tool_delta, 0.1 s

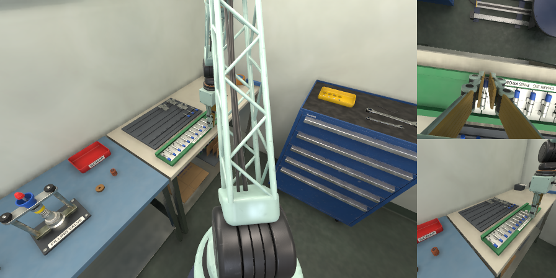R 18 683 839, 0 100 0, -57 0 -82, 10. Camera 726, 0 70 72, 100 0 0

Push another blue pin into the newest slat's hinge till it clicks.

R484499500500499498490
